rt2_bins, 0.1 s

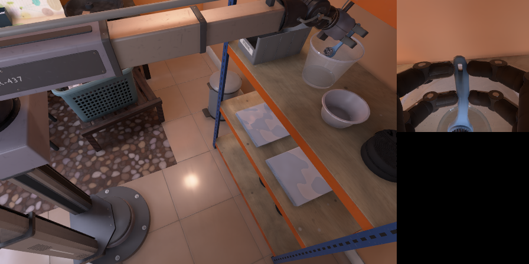R 1114 -69 184, 88 -6 -47, -7 -100 0, 11, tips 18 -15 130, 18 12 130, -18 13 130, -18 -13 130. Camera 398 -491 601, 21 51 -83, 92 -38 0

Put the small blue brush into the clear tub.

0 128 128 120 129 138 128 255 128 128 128 128 128 128 128 128 128 128 128 128
